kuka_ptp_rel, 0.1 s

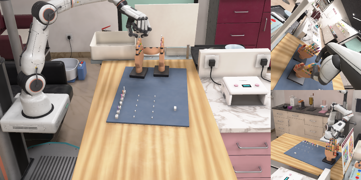R joints -44 16 76 -70 91 34, 600 314 222, 6 -23 -97, 97 -23 11, 3, tips 24 48 154, 26 85 157, 9 61 103, -14 57 90, -30 54 82. Torso joints 336. Base. Camera 714 -1308 823, -8 86 -50, 100 8 -2

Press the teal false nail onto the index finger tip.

PTP_REL {A1 0.10, A2 0.12, A3 -0.65, A4 0.17, A5 0.47, A6 -0.69}
GRIP(3.7)
SET_ring({ring_x 0.0, ring_y -0.1, ring_z 1.0})
SET_little({little_x -0.3, little_y 0.0, little_z 1.4})
